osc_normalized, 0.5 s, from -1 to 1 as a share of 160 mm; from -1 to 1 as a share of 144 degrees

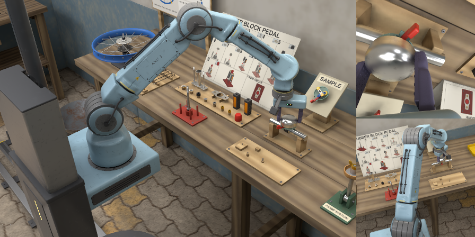R 555 -315 914, 0 1 -100, -59 81 0, 57. Camera -432 -1065 1768, 49 66 -57, 77 -63 -7

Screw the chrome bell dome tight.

[0.179, 0.001, -0.001, -0.002, 0.001, -0.438, -0.35]
